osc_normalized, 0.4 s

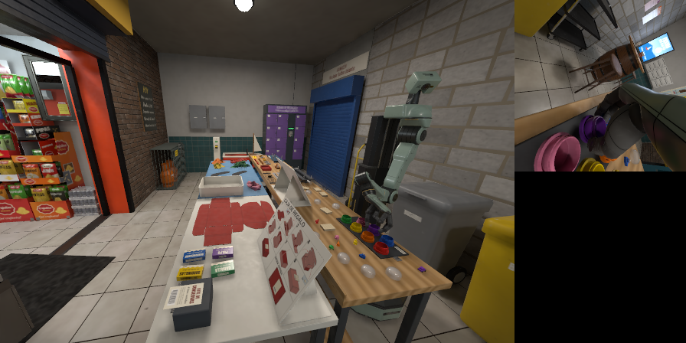R 357 -392 43, 21 -34 -91, 85 53 0, 42, tips 20 24 149, 31 85 150, 8 86 150, -13 51 69. Base. Camera 1046 -1124 565, -95 14 -28, 14 99 2

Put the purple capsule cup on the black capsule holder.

[0.002, 0.000, -0.036, 0.000, 0.000, 0.000, 0.52, -0.004, -0.023, 0.006, 0.000, 0.000, 0.000, 0.000, 0.007, 0.003, 0.000, 0.000, 0.000, 0.000, 0.000, 0.000]
